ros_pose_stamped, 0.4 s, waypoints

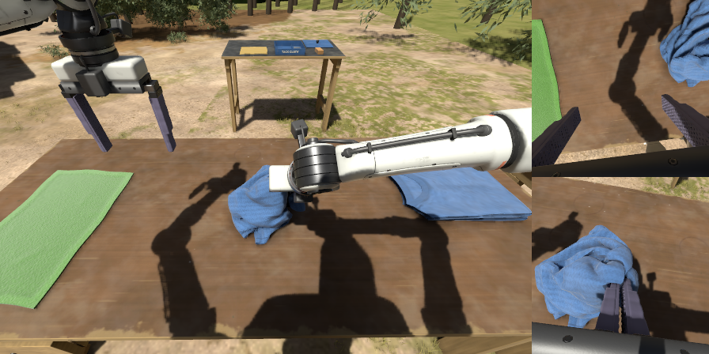R 556 -70 962, 63 1 -78, 1 -100 0, 5. L 547 271 1098, 0 0 -100, 0 -100 0, 128. Base. Head 0 43. Camera 153 0 1371, 73 0 -68, 0 -100 0
right_pose: {position: {x: 0.5561, y: -0.0697, z: 0.9618}, orientation: {x: -0.943, y: -0.007, z: -0.333, w: 0.002}}
right_gripper: {position: 0.0046}
left_pose: {position: {x: 0.5471, y: 0.2707, z: 1.0977}, orientation: {x: 1.000, y: 0.001, z: 0.000, w: 0.000}}
left_gripper: {position: 0.1280}
base: {forward: 0.0000, left: 0.0000, turn_left: 0.000}
head: {pan: 0.000, tilt: 0.752}

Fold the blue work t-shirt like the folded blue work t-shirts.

right_pose: {position: {x: 0.5559, y: -0.0694, z: 0.9690}, orientation: {x: -0.941, y: -0.006, z: -0.339, w: 0.003}}
right_gripper: {position: 0.0000}
left_pose: {position: {x: 0.5473, y: 0.2707, z: 1.0975}, orientation: {x: 1.000, y: 0.001, z: 0.000, w: 0.000}}
